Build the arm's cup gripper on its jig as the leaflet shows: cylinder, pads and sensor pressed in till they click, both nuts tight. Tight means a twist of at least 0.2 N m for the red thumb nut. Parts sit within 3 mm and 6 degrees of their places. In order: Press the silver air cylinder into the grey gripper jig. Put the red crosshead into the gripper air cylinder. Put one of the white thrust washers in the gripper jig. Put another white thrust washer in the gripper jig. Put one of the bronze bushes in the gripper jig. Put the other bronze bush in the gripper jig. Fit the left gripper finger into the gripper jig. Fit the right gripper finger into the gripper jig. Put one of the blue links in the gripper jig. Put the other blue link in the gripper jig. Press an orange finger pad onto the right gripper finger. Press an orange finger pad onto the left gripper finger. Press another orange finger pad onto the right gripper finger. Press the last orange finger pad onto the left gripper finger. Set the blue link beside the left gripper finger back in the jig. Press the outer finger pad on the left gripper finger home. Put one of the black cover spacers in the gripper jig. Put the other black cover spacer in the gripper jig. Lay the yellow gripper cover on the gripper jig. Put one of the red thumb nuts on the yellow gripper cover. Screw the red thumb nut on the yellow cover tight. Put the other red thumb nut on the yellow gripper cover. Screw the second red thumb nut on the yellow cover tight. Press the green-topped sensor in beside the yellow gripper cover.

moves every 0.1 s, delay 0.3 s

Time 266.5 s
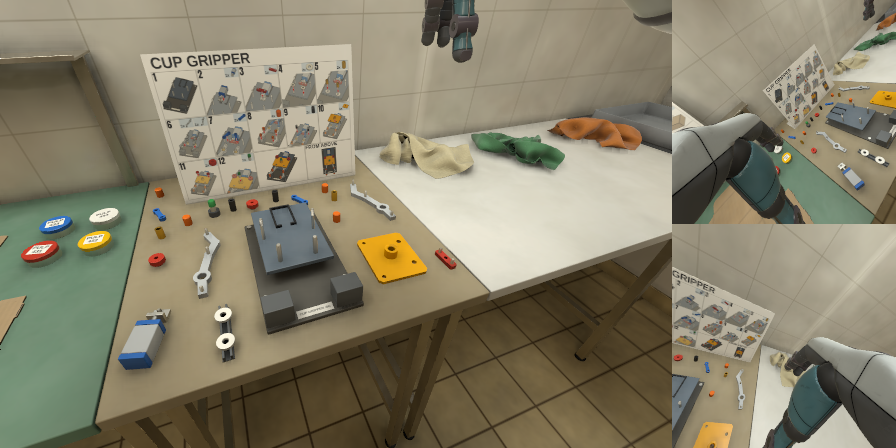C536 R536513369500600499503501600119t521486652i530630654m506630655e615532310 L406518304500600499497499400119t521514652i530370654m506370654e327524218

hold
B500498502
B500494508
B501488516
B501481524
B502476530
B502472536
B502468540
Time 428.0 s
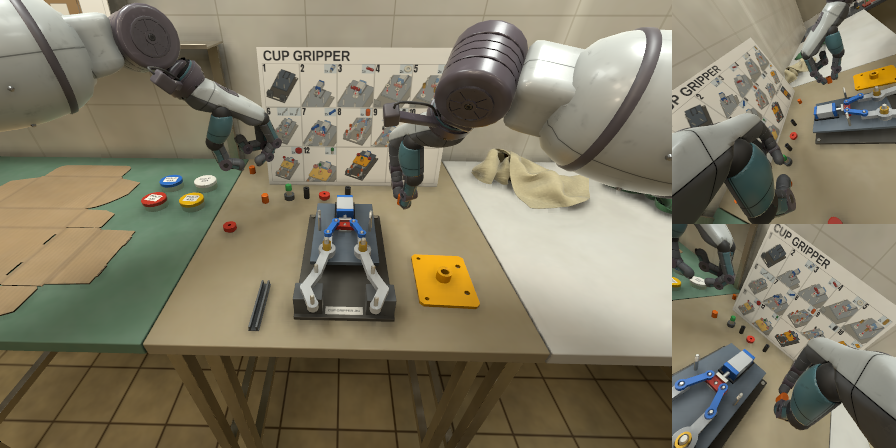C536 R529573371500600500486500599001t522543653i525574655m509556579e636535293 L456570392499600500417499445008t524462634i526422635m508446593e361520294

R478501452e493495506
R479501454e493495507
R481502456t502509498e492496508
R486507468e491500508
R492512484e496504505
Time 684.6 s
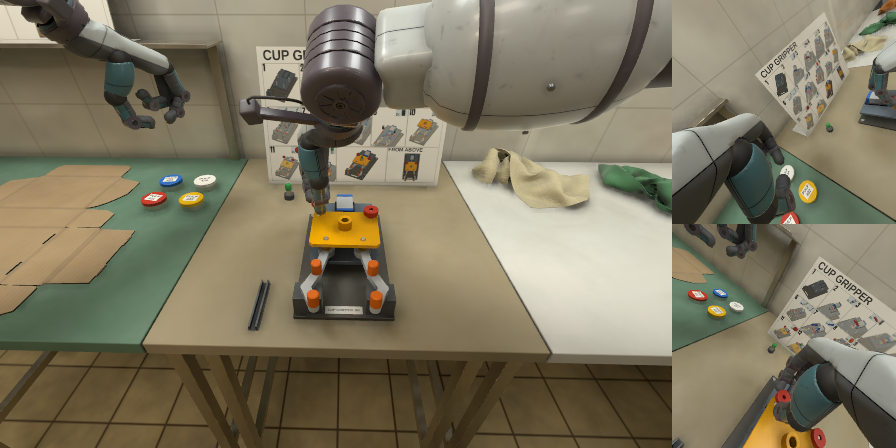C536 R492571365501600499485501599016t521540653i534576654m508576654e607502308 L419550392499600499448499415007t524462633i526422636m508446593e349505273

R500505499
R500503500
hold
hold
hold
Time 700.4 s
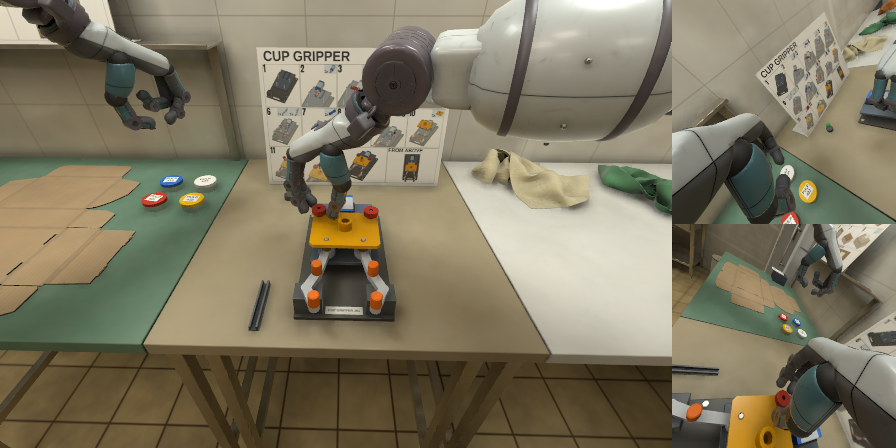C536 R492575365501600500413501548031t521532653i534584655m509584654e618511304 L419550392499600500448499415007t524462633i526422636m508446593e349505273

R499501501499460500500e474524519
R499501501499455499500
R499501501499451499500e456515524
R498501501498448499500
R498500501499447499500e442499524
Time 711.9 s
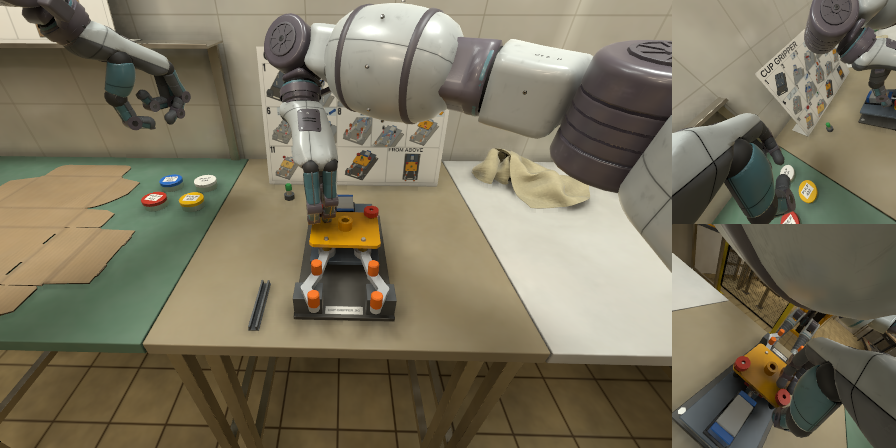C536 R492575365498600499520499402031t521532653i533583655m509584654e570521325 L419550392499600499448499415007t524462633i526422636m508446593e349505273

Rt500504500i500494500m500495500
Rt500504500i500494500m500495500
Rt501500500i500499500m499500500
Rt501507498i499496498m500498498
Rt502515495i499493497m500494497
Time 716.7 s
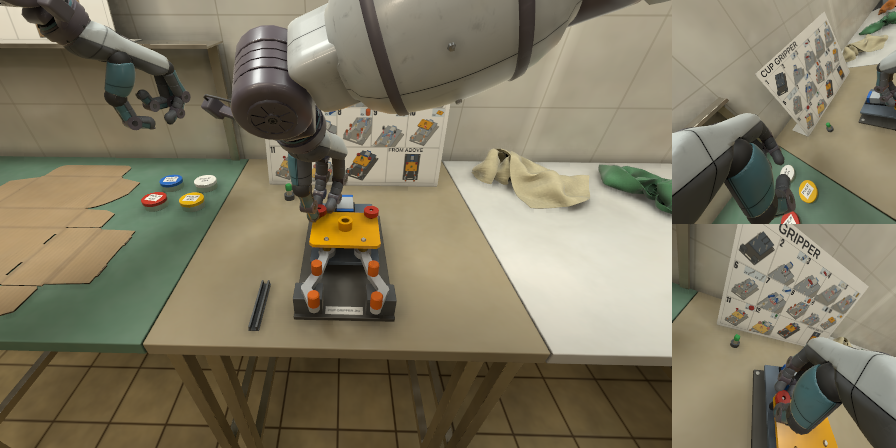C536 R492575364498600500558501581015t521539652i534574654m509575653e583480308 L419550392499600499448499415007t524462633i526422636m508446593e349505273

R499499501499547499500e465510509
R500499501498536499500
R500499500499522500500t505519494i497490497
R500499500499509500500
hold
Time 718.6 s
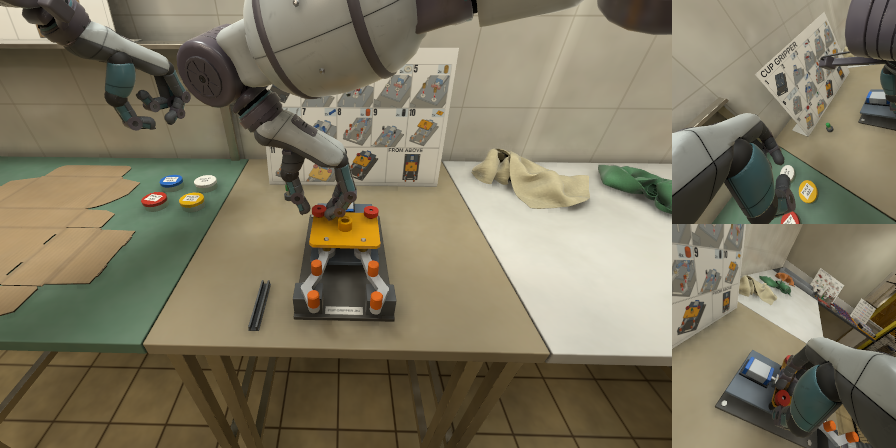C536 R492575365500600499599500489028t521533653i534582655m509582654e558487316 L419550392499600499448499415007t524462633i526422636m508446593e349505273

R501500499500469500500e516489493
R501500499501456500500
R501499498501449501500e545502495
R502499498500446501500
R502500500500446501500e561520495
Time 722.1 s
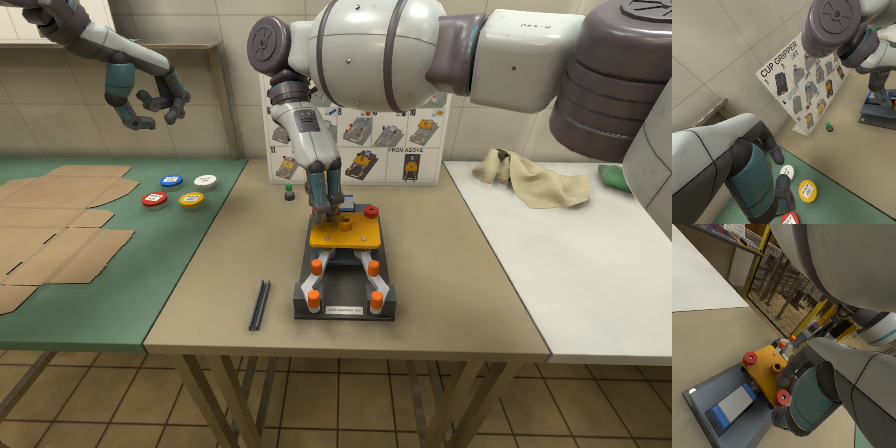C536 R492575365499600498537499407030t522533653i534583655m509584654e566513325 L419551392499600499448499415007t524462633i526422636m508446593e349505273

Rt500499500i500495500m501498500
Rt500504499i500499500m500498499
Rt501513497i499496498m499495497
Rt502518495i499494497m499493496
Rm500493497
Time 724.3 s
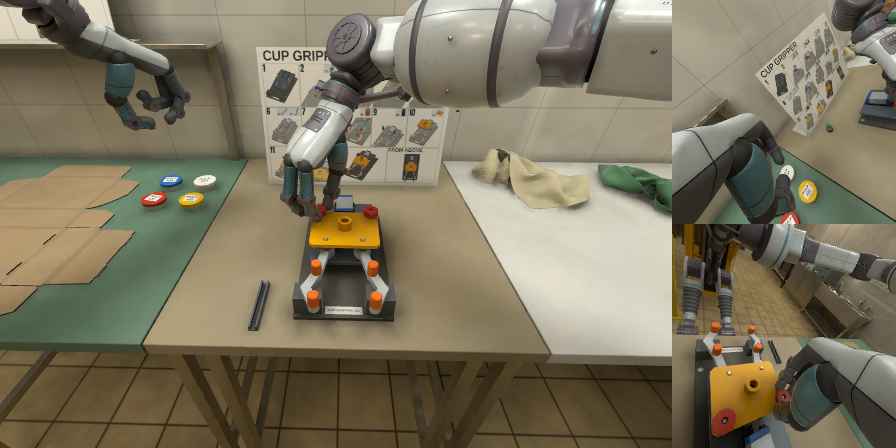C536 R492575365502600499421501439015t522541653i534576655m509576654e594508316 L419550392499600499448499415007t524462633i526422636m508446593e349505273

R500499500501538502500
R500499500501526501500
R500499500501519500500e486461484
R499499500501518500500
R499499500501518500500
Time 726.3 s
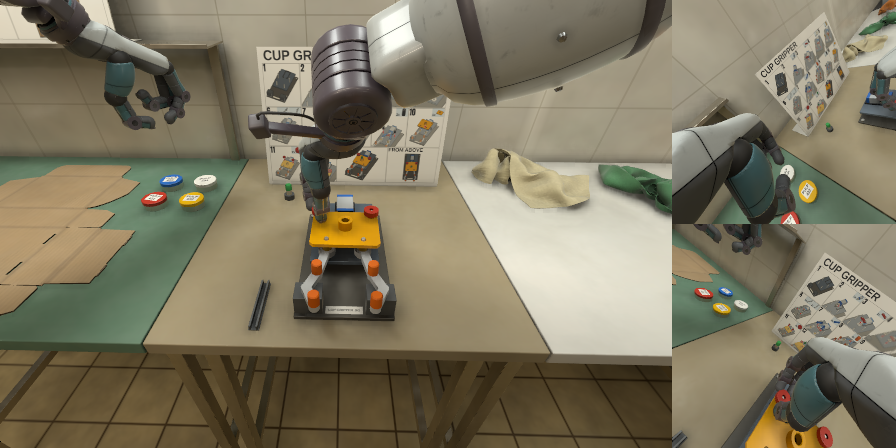C536 R492575365499600499490501600015t521540653i534576654m509576654e594473299 L419550392499600499448499415007t524462633i526422636m508446593e349505273

R500500501499553499500
R499500500499554499500e452510516
R499500500499554498500
R500500501498551498500e462510510
R500500501498541499500e469501504
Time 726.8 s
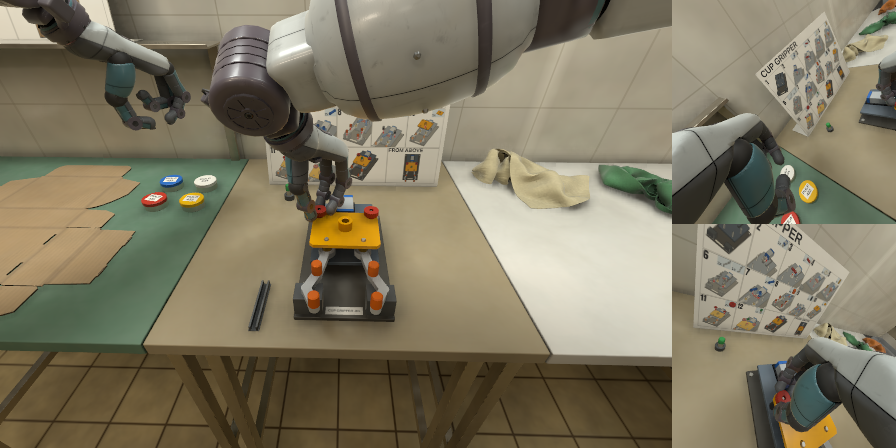C536 R492576365498600500581502559015t521539653i534575654m509576654e573490315 L419550392499600499448499415007t524462633i526422636m508446593e349505273

R500499500499528499500e476492499
R500499500499514499500
hold
hold
hold
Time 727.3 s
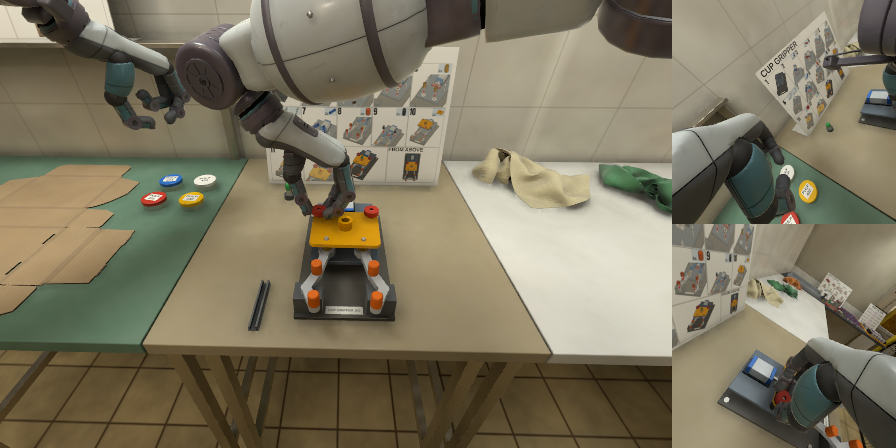C536 R492575365500600500600500492015t520540653i534575654m509576654e561491317 L419550392499600499448499415007t524462633i526422636m508446593e349505273

Rt503514496i499494498m500494498
Rt501503499i500499499m500499499
Rt500499500i500501500m500501500
hold
Rt500499500i500501500m500501500
hold
Rt500497500i500504500m500504500
Rt501493500i500507500m500507500
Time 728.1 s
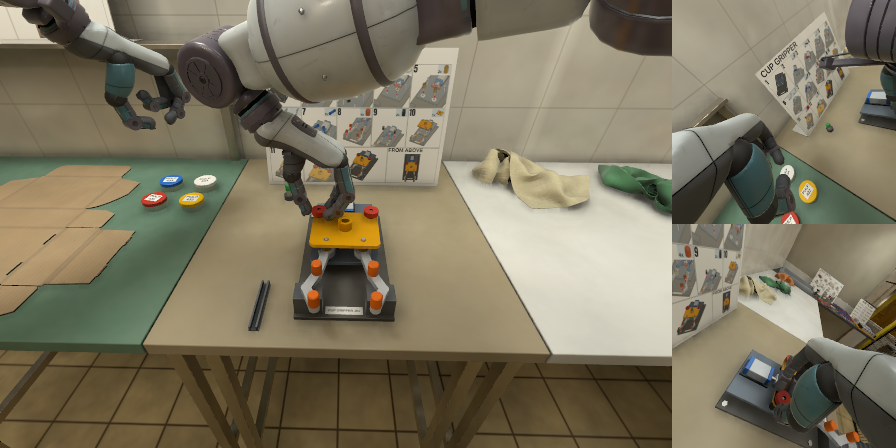C536 R492575365500600499599500489020t520537653i534577654m509579655e559491318 L419550392499600499448499415007t524462633i526422636m508446593e349505273

Rt501495500m500505500
Rm500502500
R500500499500497500500t501500500e500496498
R500501499500487500500e506493496
R500500499500474500500
R500499500500460500500e523488492
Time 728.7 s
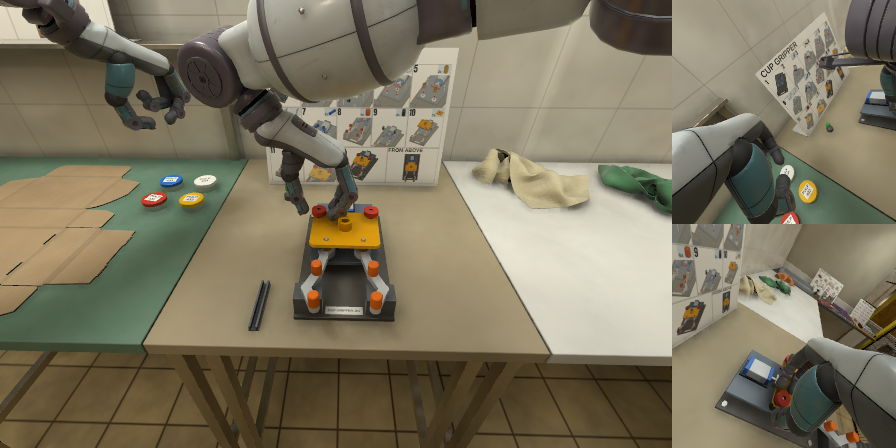C536 R492575365500600499599500489032t521532653i534584654m509584655e559490318 L419550392499600499448499415007t524462633i526422636m508446593e349505273

R501500499500451501500
R502500499501447501500e543490488
R501499499501446501500e555506491
R501499499501446501500
R502501500500446501500
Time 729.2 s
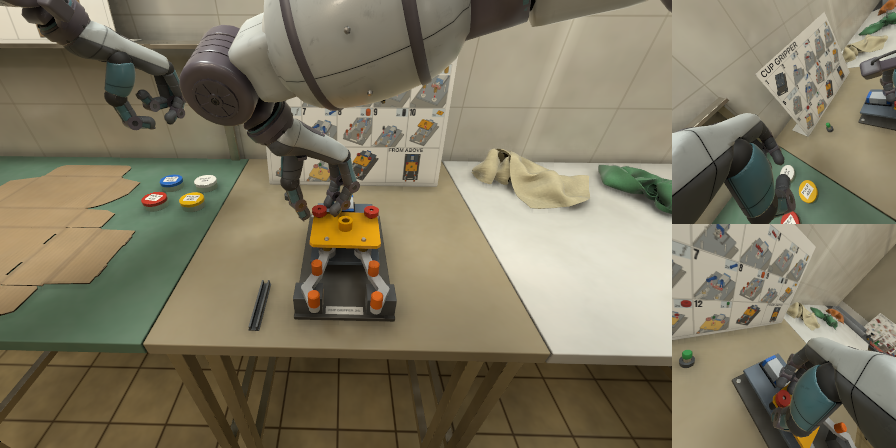C536 R492576365500600498586501552032t521532653i534584654m509584655e568486315 L419550392499600499448499415007t524462633i526422636m508446593e349505273

R501500500500446502500
R501500499500447502500e559522483
R502500500501452502500
R501500500500456502500e540520486
R501501501500461502500
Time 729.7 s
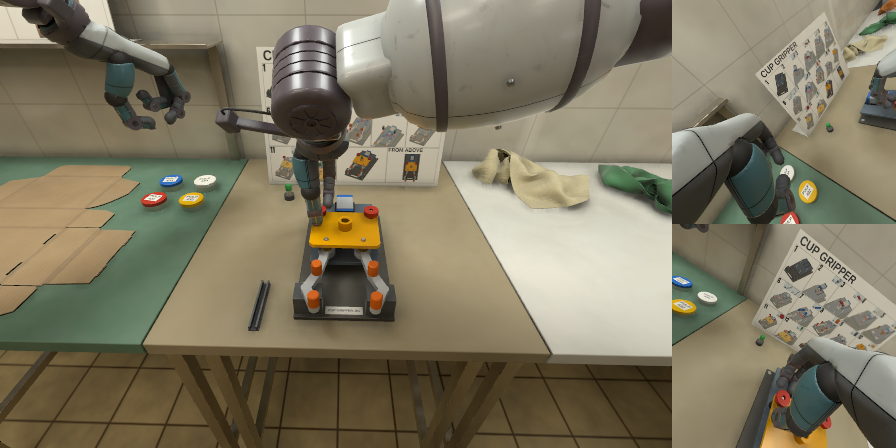C536 R492576364502600498502502600032t521532653i534584654m509584655e597492309 L419550392499600499448499415007t524462633i526422636m508446593e349505273

R501500502500465502500
R501500501499467502500e516520497
R501500501499467502500
R500500502499467502500e507538507
R500501502499468501500e504545510
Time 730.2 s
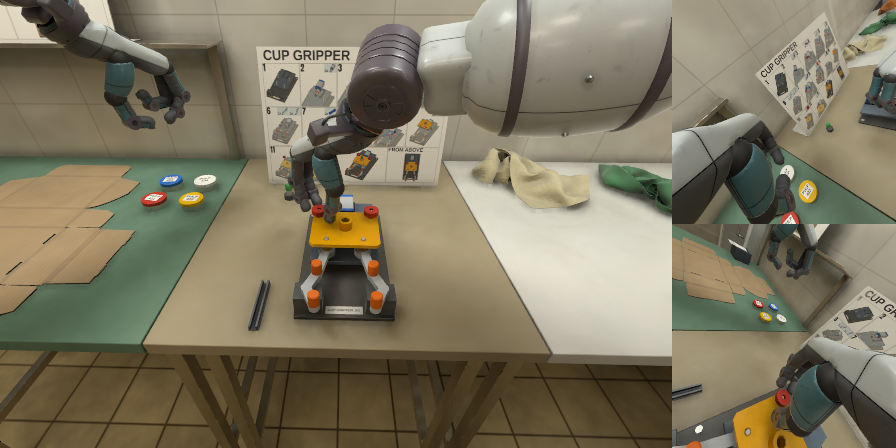C536 R493575364502600500433501574032t521532653i534584654m509584655e615502303 L419550392499600499448499415007t524462633i526422636m508446593e349505273

R501501502499467501500
R500501501499464500500
R499500501499462500500e480528517
R498500500499459500500
R499500501499454500500e462519523
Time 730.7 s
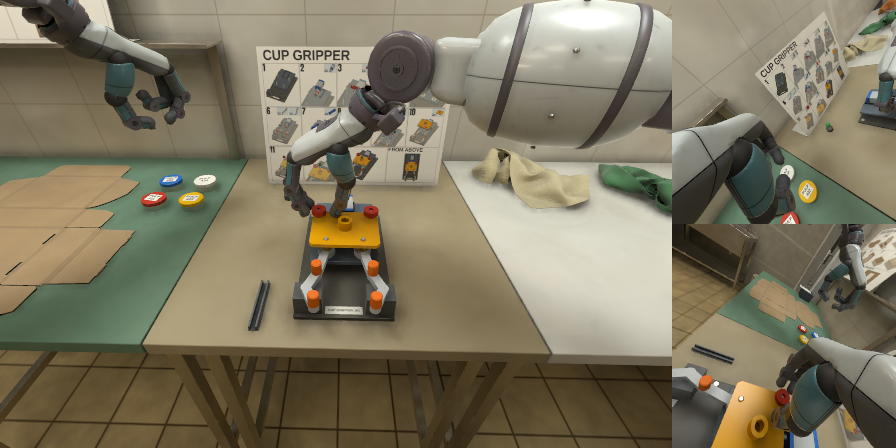C536 R493575365500600500402500521032t521532653i534584654m509584655e618520306 L419550392499600499448499415007t524462633i526422636m508446593e349505273

R499501501498450499500
R498500501499447499500e444507526
R497501500499446499500e443496522
R497500500499446498500e441490519
R498499500500447498500e444486515
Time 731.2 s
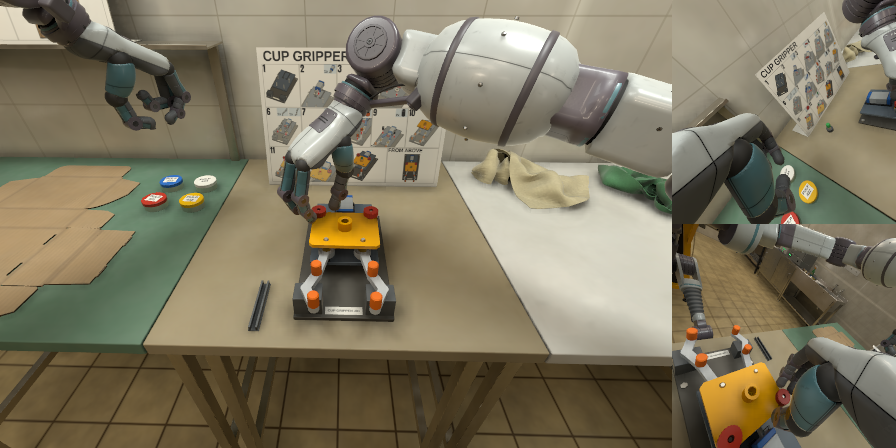C536 R493576365499600500419499441032t521532653i534584654m509584655e602532316 L419550392499600499448499415007t524462633i526422636m508446593e349505273

R498499500500449498500e450479510
R498500500500452498500e456467505
R499500499500460498500e466457500 Le500500500
R500499499501469498500t500502500m500498500e474457496 Le500500500
R501499500501482498500t500506500i500496501m500495500
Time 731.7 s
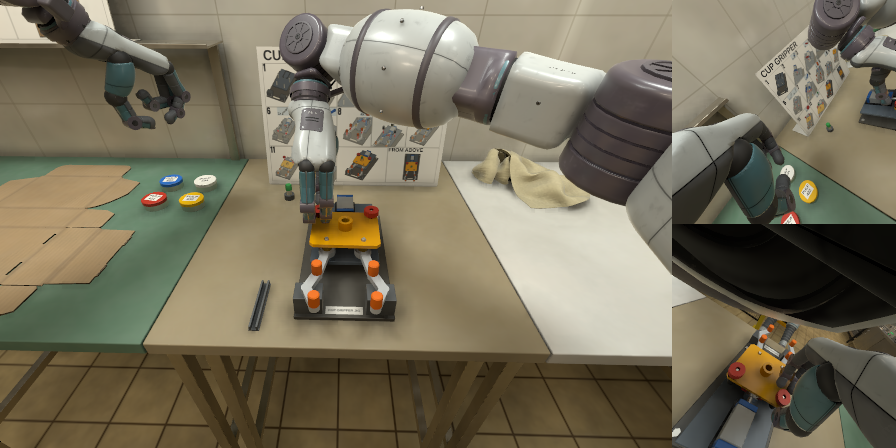C536 R492575365498600499503499400032t521532653i534584654m509584655e575527325 L419550392499600499448499415007t524462633i526422636m508446593e349505273

R500499500m500495500e492489499
Rt500505500i499495500m500495500
Rt500505500i499494500m500495500
Rt500505500i500493500m500499500
Rt500500499i500494500
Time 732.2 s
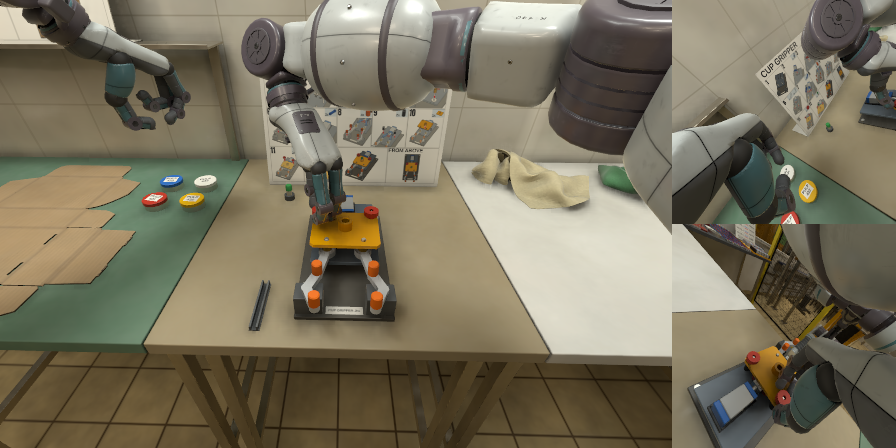C536 R492575365499600499540499408023t522537654i534581655m509579655e565513324 L419551392499600499448499415007t524462633i526422636m508446593e349505273

Rt500506498i500497498m500496498
Rt501517495i498493497m500491497
Rt502523493i498490496m499488495
hold
hold
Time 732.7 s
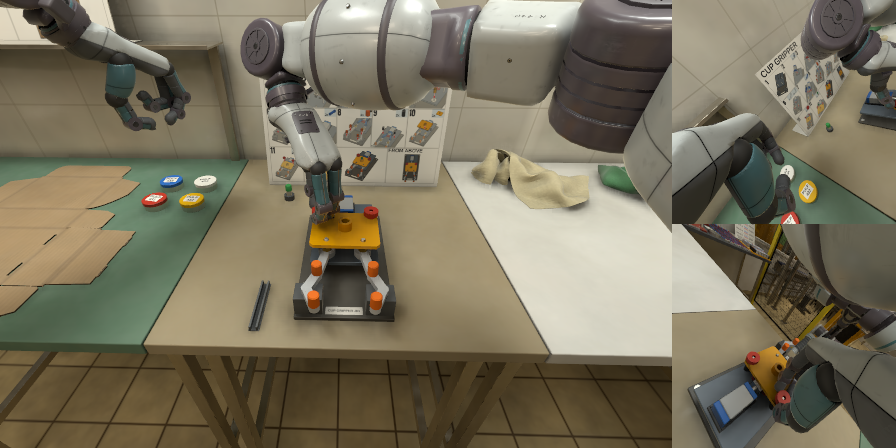C536 R492576365500600499540499408018t521538653i534576655m509578655e564512324 L419551393499600499448499415007t524462633i526422636m508446593e349505273

R500500500500511500500m500490496
R500500500500523500500t502522493i498489497e512503499
R501500500500536500500i498489496m500490496e522501497 Le500501500
R501500500500546501500t503524492i498488496m500489496e534501495
R501500500500551501500t503526491i498487495m499488495e544500491
R501500500500552501500t504529489i497486495m499487494e549496487
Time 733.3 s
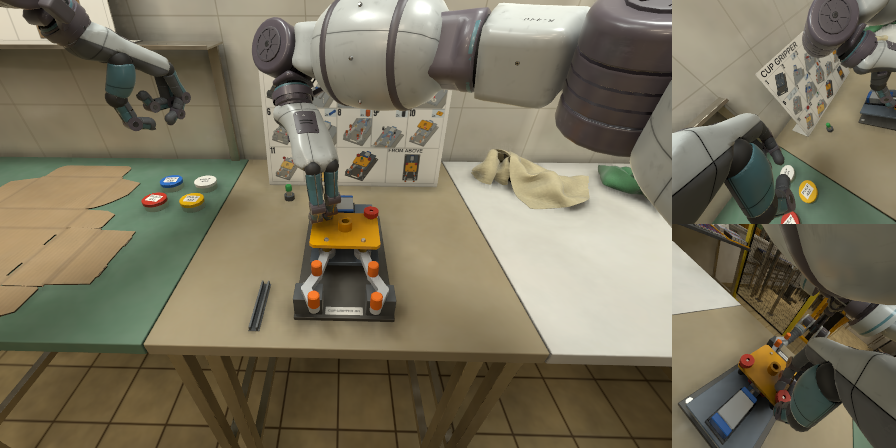C536 R492576365500600499518499402015t521540653i534576655m509576654e567513324 L419551393499600499448499415007t524462633i526422636m508446593e349505273

R501500500499552502500
R501499500500552502500e557503481
R501499500500552502500
R501499500501551502500e547483474
R501499500501549502500e537469472
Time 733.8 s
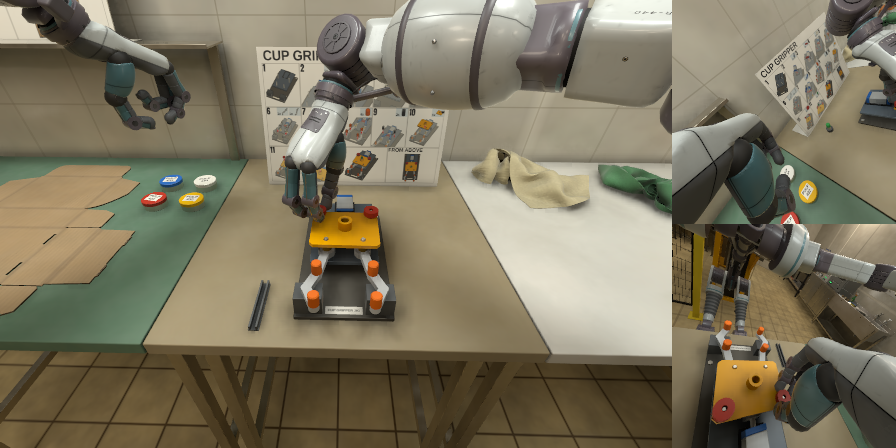C536 R493575365502600499431500428014t522541653i534575654m508576654e588511319 L419550392499600499448499415007t524462633i526422636m508446593e349504273

R500499500501546502500
R500499500501541502500e512454474
R500499500501537501500
R499499500501534500500e482437475
R499499500501529500500
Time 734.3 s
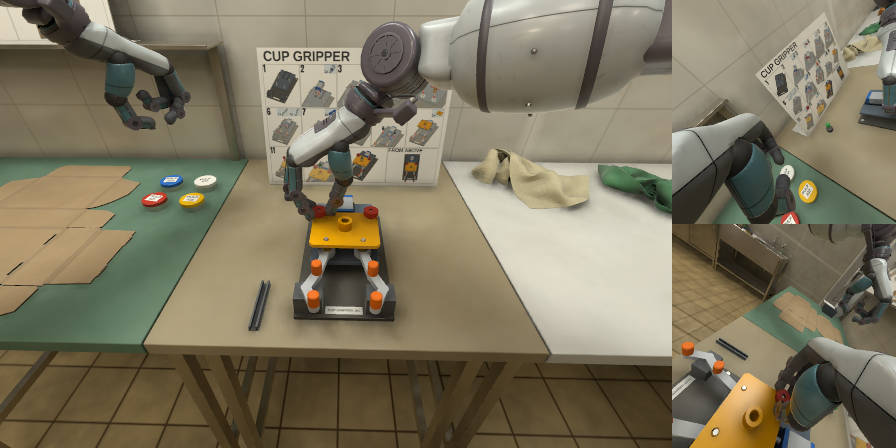C536 R493576365501600498400501510014t522541653i534576655m508575654e609500306 L419550392499600499448499415007t524462633i526422636m508446593e349505273

R499499500501523500500
R500499500501519500500e475463485
R500499500501518500500e489484493
R500499500501519500500e497495498
R500499500501519499500t502528490i497485495m500489496e496497500
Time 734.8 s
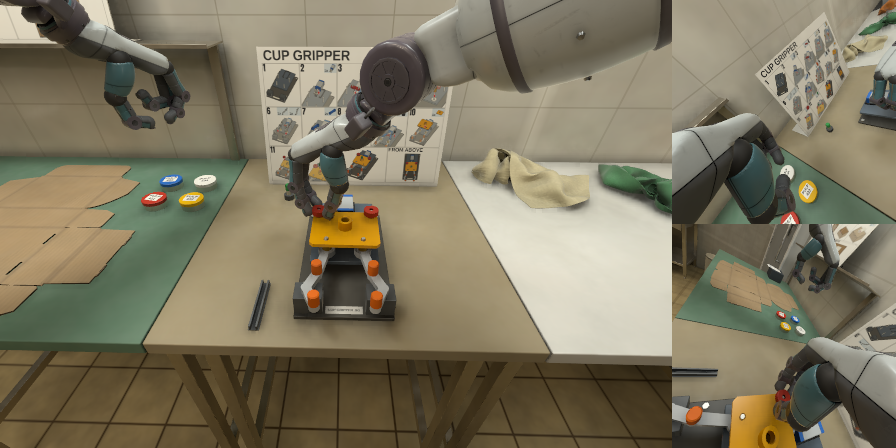C536 R493575365500600498420501560014t522541653i534576655m508575654e599470294 L419550392499600499448499415007t524462633i526422636m508446593e349504273

R499499501500522499500e493497501
R499499501500526500500e495502504
R500500501501528500500e497510509
R500500501501532500500e498518515
R500500501500540499500e494528524
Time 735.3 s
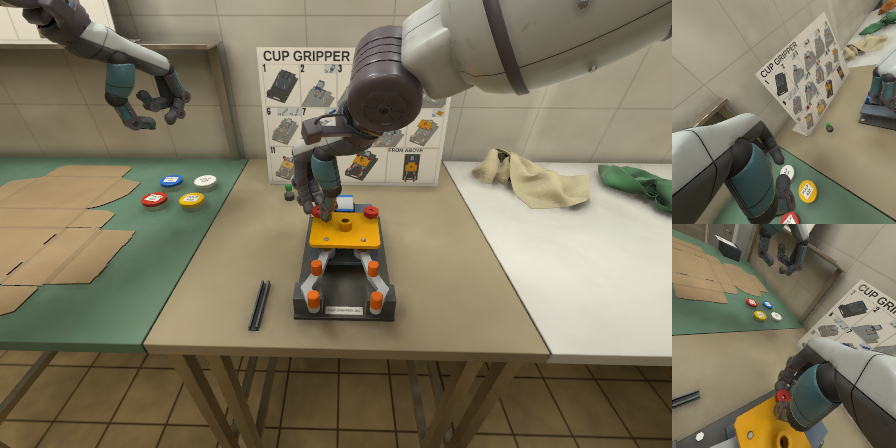C536 R493576365500600498448501585014t521541653i534575655m508576654e596466293 L419550392499600499448499415007t524462633i526422636m508446593e349504273

R500500502499546499500e488540533
R500500502500549499500t506528489m500487494e481547537
R500500501500548499500e476546535
R501499500500539499500e472530525
R501499500499528498500
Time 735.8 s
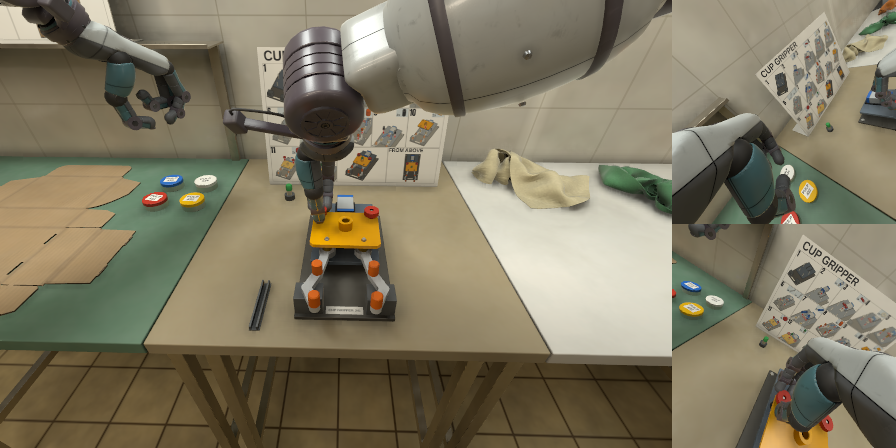C536 R492576365499600499516501599014t519540653i534574654m509576655e594478303 L419550392499600499448499415007t524462633i526422636m508446593e349504273

R501499499499515498500t510530489
R502499499499506499500
hold
Rt513529489m498485494
R502499499499505500500
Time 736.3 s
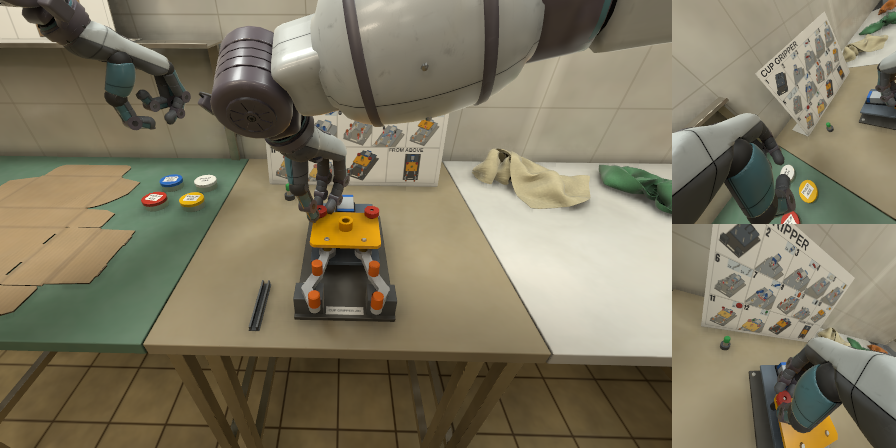C536 R492575365500600500563500578014t516540653i534573654m510577655e583492314 L419550392499600499448499415007t524462633i526422636m508446593e349504273

R502500499499522500500e481500505
R502500499499534499500
R501500499499525499500
Rt512530489
hold
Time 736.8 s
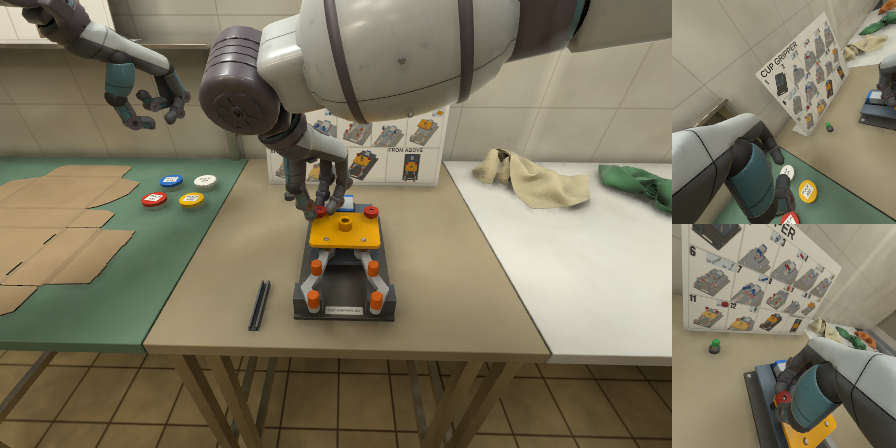C536 R492576365499600500578501563014t518540653i534573654m509577655e579492315 L419550392499600499448499415007t524462633i526422636m508446593e349504273

hold
Rt509521494i498491497m499489496
Rt503506499i499497499m500497499
Rt500499500i500501500m500501500
hold
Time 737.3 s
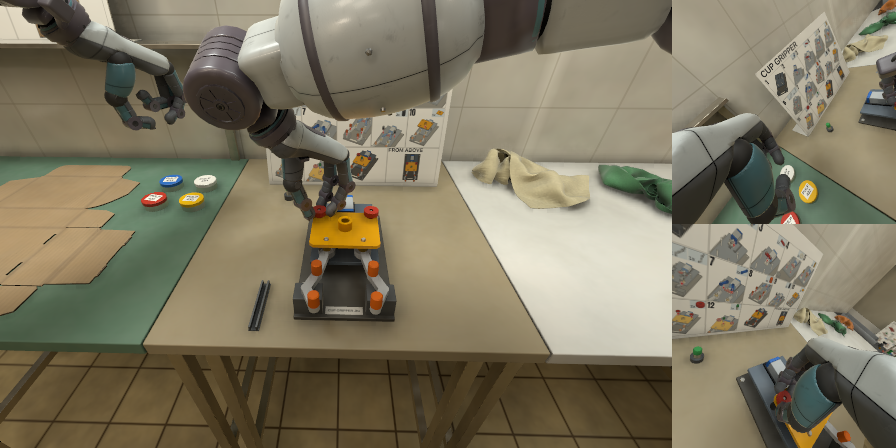C536 R492576365500600500586500551014t518540653i534573654m509577655e573493317 L419550392499600499448499415007t524462633i526422636m508446593e349504273

Ri500501500m500501500
Rt500500499m500501500
Rt500498500i499503500m500503500
Rt501494500i500508500m500506500
Rt503494500i499510499
Rt503496500i499506500m500502499
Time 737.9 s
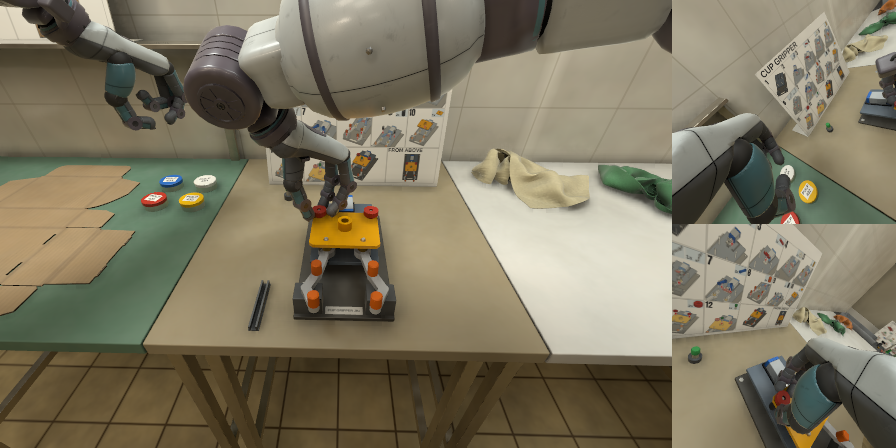C536 R492575365500600499586500551019t518537653i535575655m509579655e573493317 L419550392499600499448499415007t524462633i526422636m508446593e349504273

Rt502499500i500501500
hold
Ri500499500
hold
hold
R500490500e499493497
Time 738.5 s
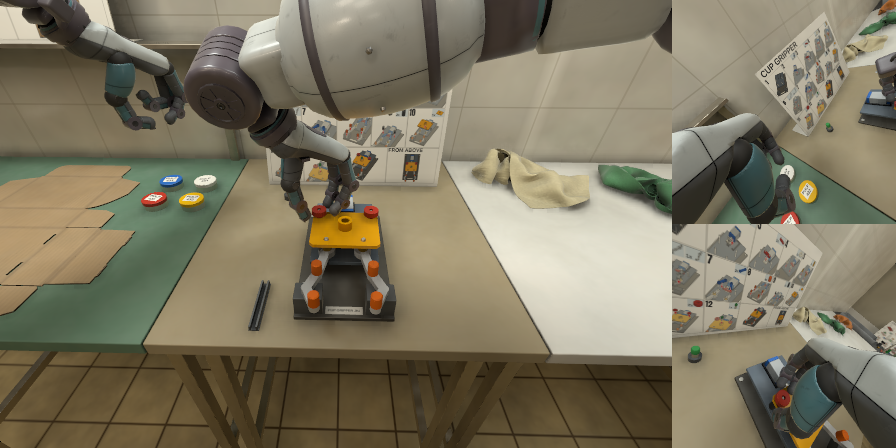C536 R492576365500600499586501551031t521532653i534584654m509584654e573493317 L419550392499600499448499415007t524462633i526422636m508446593e349504273

R500480500e500489495
R500476500e500487494
R500480500
R500488500
hold
R500500500
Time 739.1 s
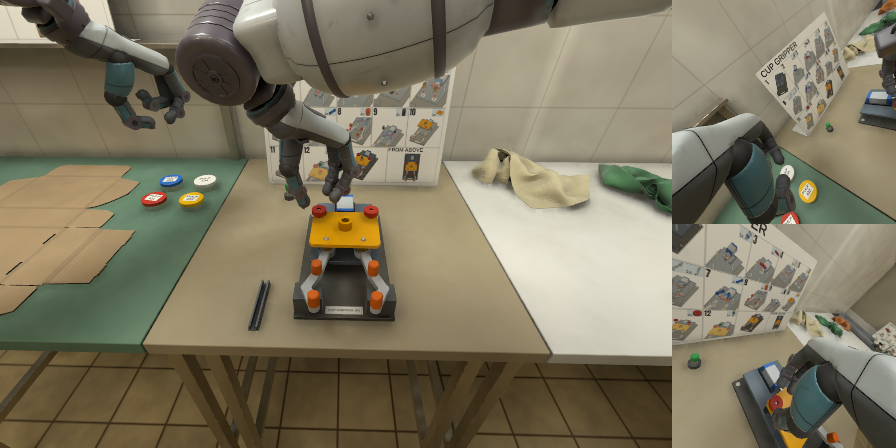C536 R492568365500600499586500551031t521532653i534584654m509584654e574489315 L419550392499600499448499415007t524462633i526422636m508446593e349504273

R500500500
hold
Rt500496501i499507502m500496498
Rt500482503i496520503m498481483
Rt501469502i493533501m499471460
Rt501465499i492532498m500478448
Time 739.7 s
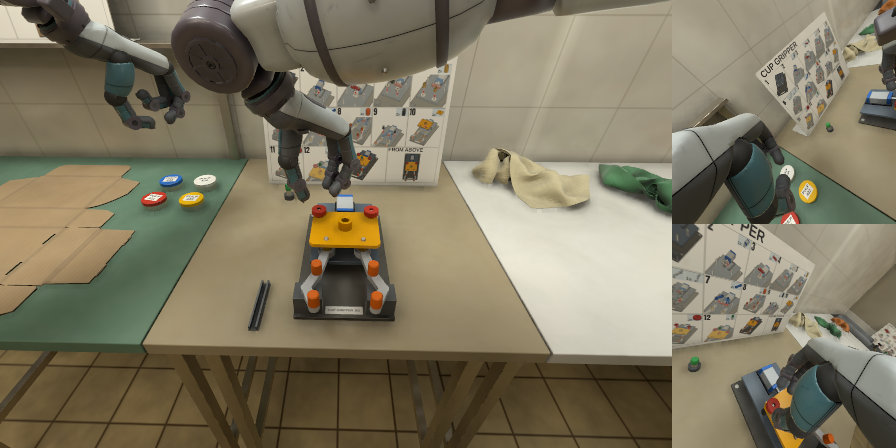C536 R492566365500600499586501551031t521532653i534584654m509584654e574487314 L419550392499600499448499415007t524462633i526422636m508446593e349504273

Rt501473496i493524495m501492461
Rt500484496i495512496m501499484
Rt500493498m501500494
hold
hold
